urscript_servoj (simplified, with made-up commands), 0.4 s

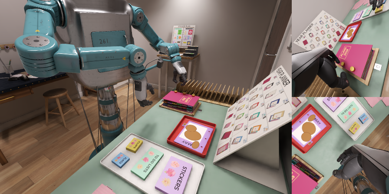R joints 67 27 -86 103 71 -74 154, 389 3 131, -15 77 -62, 12 -61 -79, 30, tips 15 24 125, 21 70 126, 4 69 126. L joints -10 54 -11 128 34 -57 20, 363 289 100, 0 0 -100, -95 31 0, 22, tips 17 -21 107, 17 -72 108, 6 -44 74. Torso joints 387. Base. Camera 794 -447 427, -63 64 -44, 72 69 -2
right: servoj([1.1714, 0.4629, -1.5024, 1.7903, 1.2430, -1.2886, 2.6858])
right: rq_move(175)
right: set_thumb([0.015, 0.024, 0.125])
right: set_index([0.021, 0.070, 0.126])
right: set_middle([0.004, 0.069, 0.126])
left: servoj([-0.1781, 0.9382, -0.1850, 2.2260, 0.5942, -0.9964, 0.3574])
left: rq_move(197)
left: set_thumb([0.017, -0.021, 0.107])
left: set_index([0.017, -0.072, 0.108])
left: set_middle([0.006, -0.044, 0.074])
set_torso([0.387])
set_base([0.000, 0.000, 0.0000])

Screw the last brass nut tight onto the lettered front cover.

right: set_index([0.021, 0.069, 0.126])
right: set_middle([0.004, 0.070, 0.126])
left: servoj([-0.1360, 1.2562, -0.1209, 2.1166, 1.1614, -0.8081, -0.0416])
left: rq_move(172)
left: set_thumb([0.015, -0.014, 0.109])
left: set_index([0.015, -0.080, 0.110])
